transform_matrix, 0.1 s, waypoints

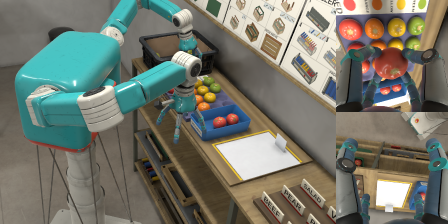R 449 -177 285, 0 0 -100, 0 100 0, 126, tips 0 -73 123, 72 0 123, 0 72 123, -72 0 123. L 372 455 186, 25 8 -97, 14 98 12, 47, tips 0 30 123, 31 0 123, 0 -31 123, -30 0 123. Base. Camera 606 -1138 1011, -17 80 -57, 97 23 4
right matrix: -1.000 0.000 -0.002 0.449 0.000 1.000 0.000 -0.177 0.002 0.000 -1.000 0.285; gripper: 0.126; thumb: 0.000 -0.073 0.123; index: 0.072 0.000 0.123; middle: 0.000 0.072 0.123; ring: -0.072 0.000 0.123
left matrix: -0.958 0.142 0.249 0.372 0.166 0.983 0.081 0.455 -0.233 0.119 -0.965 0.186; gripper: 0.047; thumb: 0.000 0.030 0.123; index: 0.031 0.000 0.123; middle: 0.000 -0.031 0.123; ring: -0.030 0.000 0.123
base: 0.000 0.000 0.000

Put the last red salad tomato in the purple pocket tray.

right matrix: -1.000 0.000 -0.002 0.450 0.000 1.000 0.001 -0.176 0.002 0.001 -1.000 0.284
left matrix: -0.951 0.141 0.274 0.384 0.163 0.985 0.060 0.381 -0.261 0.102 -0.960 0.174; gripper: 0.032; thumb: 0.000 0.021 0.120; index: 0.018 0.000 0.119; middle: 0.000 -0.017 0.118; ring: -0.018 0.000 0.118
base: 0.001 0.000 0.001
